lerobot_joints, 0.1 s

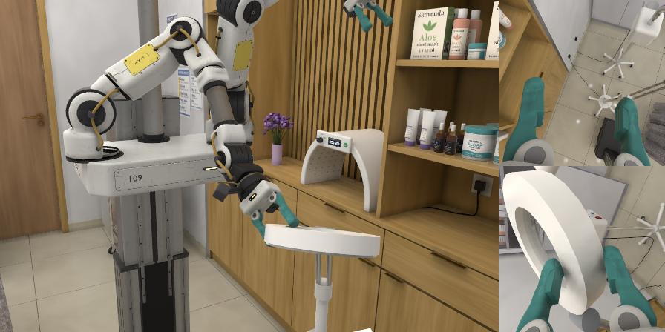R joints -80 49 -42 118 47 -24 -111, 496 61 1224, 87 3 -49, -42 -49 -76, 40. L joints -29 32 -128 93 -115 -93 -86, 285 483 1615, 61 24 -76, 13 -97 -20, 72. Torso joints 953. Camera 1055 -331 1520, -84 49 -25, 50 87 1
{"right_j1.pos": -79.8, "right_j2.pos": 48.9, "right_j3.pos": -42.1, "right_j4.pos": 118.0, "right_j5.pos": 47.2, "right_j6.pos": -24.1, "right_j7.pos": -111.2, "right_grip.pos": 56, "left_j1.pos": -28.9, "left_j2.pos": 31.6, "left_j3.pos": -128.4, "left_j4.pos": 92.8, "left_j5.pos": -115.5, "left_j6.pos": -92.8, "left_j7.pos": -85.9, "left_grip.pos": 100, "t1.pos": 952.8}

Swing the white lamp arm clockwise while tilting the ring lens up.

{"right_j1.pos": -86.8, "right_j2.pos": 52.7, "right_j3.pos": -47.3, "right_j4.pos": 117.9, "right_j5.pos": 55.3, "right_j6.pos": -24.8, "right_j7.pos": -117.0, "right_grip.pos": 1, "left_j1.pos": -28.8, "left_j2.pos": 31.5, "left_j3.pos": -128.3, "left_j4.pos": 93.1, "left_j5.pos": -115.5, "left_j6.pos": -92.7, "left_j7.pos": -86.1, "left_grip.pos": 100, "t1.pos": 953.6}
